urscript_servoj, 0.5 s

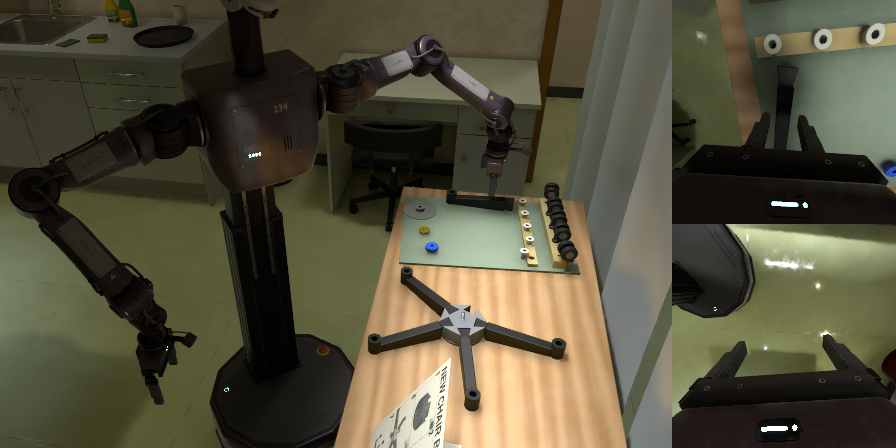R joints 70 78 -121 108 -41 -17 -128, 288 -381 2, 0 0 -100, 87 -50 0, 110. L joints 74 106 -124 63 -45 24 -79, 98 745 84, 0 0 -100, 70 -71 0, 39. Torso joints 828. Base. Camera 1361 -419 1127, -74 35 -58, 45 89 -4
servoj([1.2225, 1.3692, -2.1186, 1.8772, -0.7190, -0.3030, -2.2291]) # right
rq_move(0) # right
servoj([1.2895, 1.8475, -2.1655, 1.0942, -0.7835, 0.4258, -1.3873]) # left
rq_move(164) # left
set_torso([0.828])
set_base([0.000, 0.000, 0.0000])

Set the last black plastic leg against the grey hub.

servoj([1.3092, 1.8132, -2.2480, 1.0758, -0.7167, 0.4463, -1.3423]) # left
